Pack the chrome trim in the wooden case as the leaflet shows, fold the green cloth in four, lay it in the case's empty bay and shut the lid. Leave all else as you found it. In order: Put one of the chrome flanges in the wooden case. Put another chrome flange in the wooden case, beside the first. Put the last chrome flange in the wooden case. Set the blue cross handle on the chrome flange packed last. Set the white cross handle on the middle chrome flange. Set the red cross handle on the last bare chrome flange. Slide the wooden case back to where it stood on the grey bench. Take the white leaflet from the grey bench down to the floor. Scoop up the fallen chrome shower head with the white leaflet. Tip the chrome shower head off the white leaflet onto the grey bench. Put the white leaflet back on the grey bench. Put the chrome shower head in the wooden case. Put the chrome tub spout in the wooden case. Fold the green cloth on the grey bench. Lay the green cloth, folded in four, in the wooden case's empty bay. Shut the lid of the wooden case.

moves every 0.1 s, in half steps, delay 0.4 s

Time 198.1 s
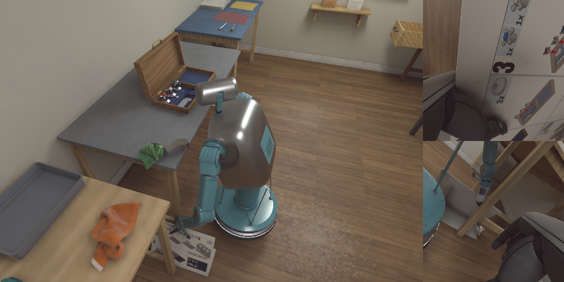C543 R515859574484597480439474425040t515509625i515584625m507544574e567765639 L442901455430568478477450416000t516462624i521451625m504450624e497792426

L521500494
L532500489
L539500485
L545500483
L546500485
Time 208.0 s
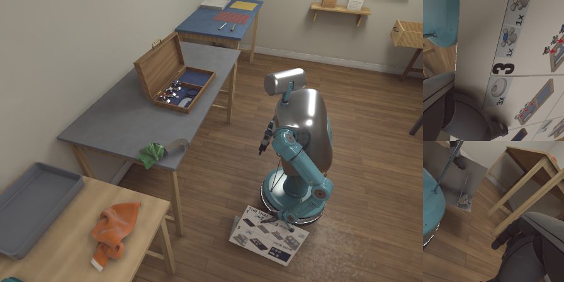C543 R610859600484597479441474424040t515509625i515584625m507544574e661765666 L592872461414548482492453412000t515464624i521452625m505452623e651767448

hold
hold
hold
hold
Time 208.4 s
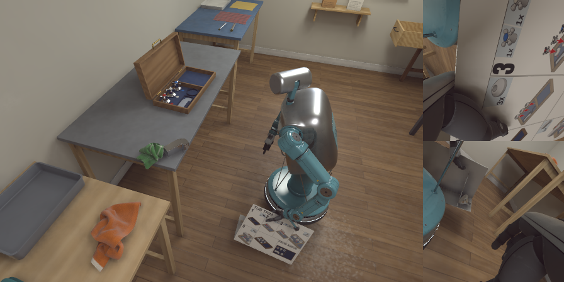C543 R615859602484597479441474424040t515509625i515584625m507544574e665765667 L597872463414548482492453412000t515464624i521452625m505452623e656767449

R500498500 L500496500
R500492500e502494499 L500492500e504494499
R498486501e502486499 L500484500e508488501
R498478501e502478499 L498476501e511482502
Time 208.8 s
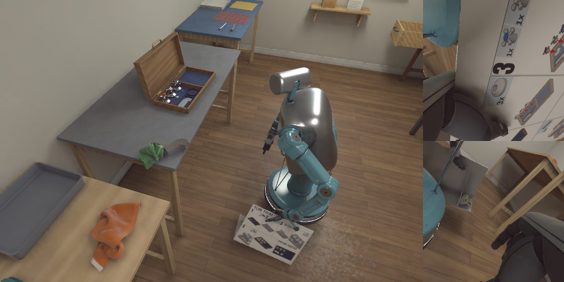C543 R615859601485597479441474424040t515509625i515584625m507544574e665765667 L597872463414548482492453412000t515464624i521452625m505452623e656767449

R500472500e502472499 L498470501e512476499
R500466500501500502500e503466498 L500466500501500502500e512470496
R500460500e503460498 L501460502e514466495
R500454500e502456499 L501454502e516460495
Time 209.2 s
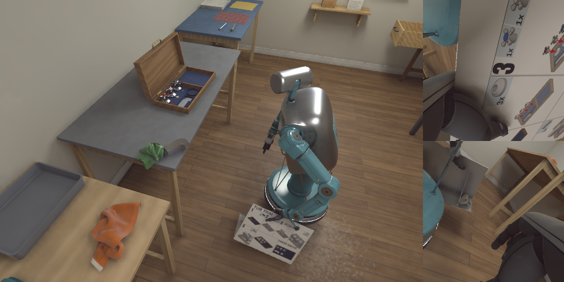C543 R614856602484597479441474424040t515509625i515584625m507544574e666763667 L597869463414548482492453412000t515464624i521452625m505452623e657764449

R500448500e503452500 L500446500e518454491
R500446500e504450502 L500444500e520452490
R500452500e503454500 L500450500498500501500e516458491
R500460500e500458497 L500458500e512464493
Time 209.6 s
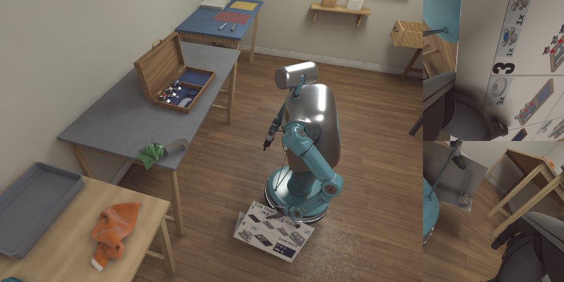C543 R614847602484597480441474423040t515509625i515584625m507544574e666754667 L596861463414548483492454412000t515464624i521452625m505452623e660757448

R500458500e502458496 L500456500e512462493
R500456500e503456498 L501454502e514462495
R500458500e502458496 L501458502e511464494
R500456500e500456497 L500454500e512462493
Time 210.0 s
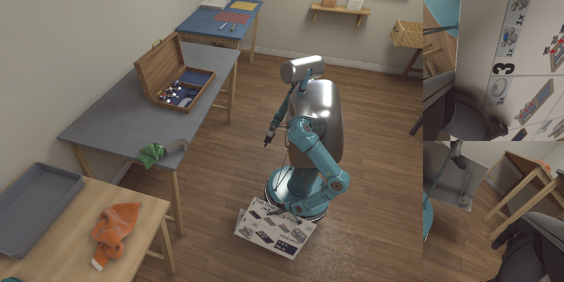C543 R614837602484597480441474423040t515509625i515584625m507544574e667745667 L596850463414548482492453412000t515464624i521452625m505452623e663748446

R500456500e500456497 L500454500e511462492
R500460500e502458496 L500458500e510464493
R500458500e502458496 L502458499e510464493
R500458500e500456497 L502456499e511462494
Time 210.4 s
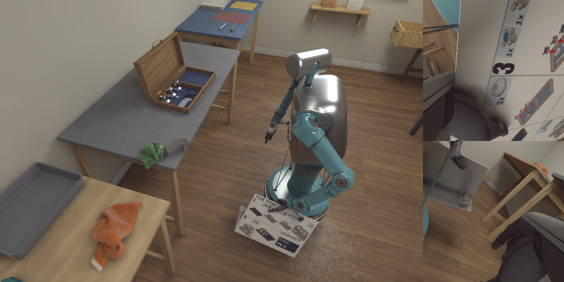C543 R614828602484597480441474423040t515509625i515584625m507544574e668735666 L596841463414548482492453412000t515464624i521452625m505452623e665740444

R502460499e502456496 L500456500e511462494
R500456500e502456496 L500454500e510462493
R500456500e503454498 L500454500e510462493
R500458500e500456497 L501456502e508462494
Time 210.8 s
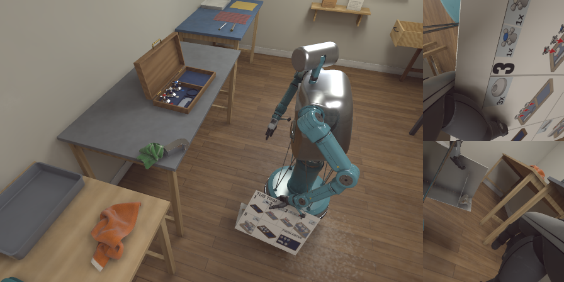C543 R614819602484597480441474423040t515509625i515584625m507544574e668726666 L596832463414548482492453412000t515464624i521452625m505452623e667733443

R500460500e501458494 L501458502e508464494
R500456500e502454496 L500456500e508460494
R502456499e502454496 L502456499e508460494
R500454500e502454496 L502452499e510458493
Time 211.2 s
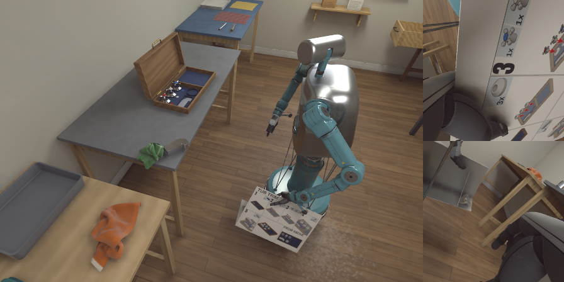C543 R614810602484597480441474423040t515509625i515584625m507544574e668717665 L596823463414548482492453412000t515464624i521453625m505452623e669725441

R500456500e502456496 L502454499e508460494
R501456502e500454497 L500454500t504463481i496527483m501514490e507460492
R501458502e500456497 L501456502e506462495
R500460500e501458494 L501458502e506464495
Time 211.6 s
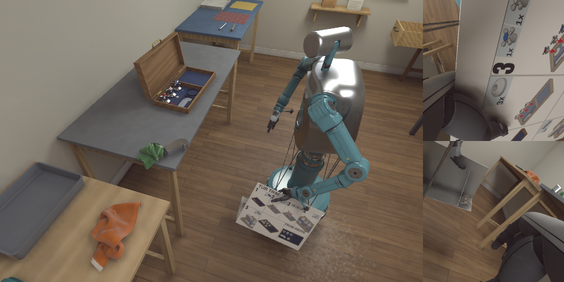C543 R614800601484597480441474423040t515509625i515584625m507544574e669707664 L597814463414548482492453412000t515464624i521452625m505452623e670716440

R500460500e501458494 L500458500i496526484m501512492e506462495
R500458500e502456496 L500456500e505460494
R500456500e502456496 L500454500e505460494
R502456499e502456496 L500454500m501513491e506460495
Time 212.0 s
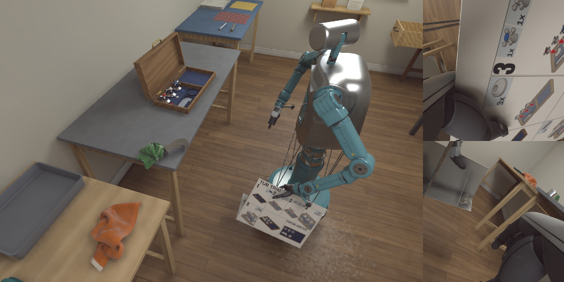C543 R614791602484597480441474423040t515509625i515584625m507544574e669698663 L597805463414548482492453412000t515464624i521453624m504452623e671708438

R502458499e500456497 L500456500e505460496
R500458500e500456497 L501456502500500500500e505460496
R500456500e500456497 L501456502t504462480m501512492e506460495
R500460500e502458496 L500458500e505462496
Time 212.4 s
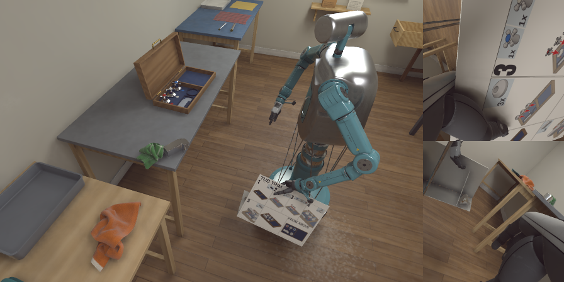C543 R614782602484597480441474423040t515509625i515584625m507544574e670689663 L597796463414548482492453412000t515464624i521453624m505452623e672700437

R501460502499500498500e502460496 L502458499e505460496
R501460502e502458496 L502458499e505460496
R500460500e499458496 L501456502m501514491e505460496
R502460499e499458496 L500458500e503460498
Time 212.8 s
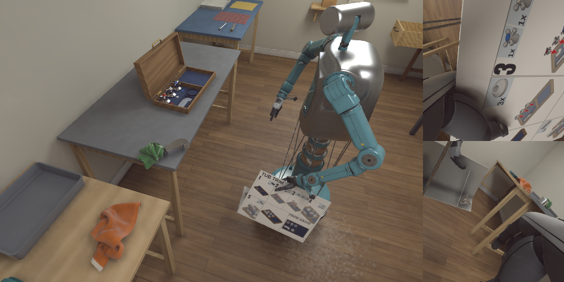C543 R614774601484597480441474423040t515509625i515584625m507544574e670680662 L597787463414548482492454412000t515464624i521453624m505452623e673692436

R500462500e501460494 L500460500e503462500
R500468500e501464492 L502466499m501512492e502466503
R502476499e500472493 L503474500e502472503
R500482500e500480497 L501480502e501482502
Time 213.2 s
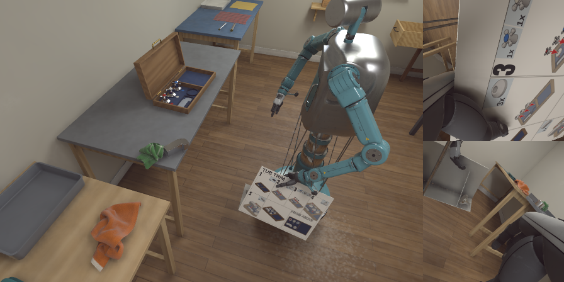C543 R615765601484597479441474424040t515509625i515584625m507544574e670671661 L597778463414548482492454412000t515464624i521453624m504452623e673684435

R500488500e500488500 L500486500499500498500m501513491e502490499
L500492500
L500496500500500500500
Lm501512492
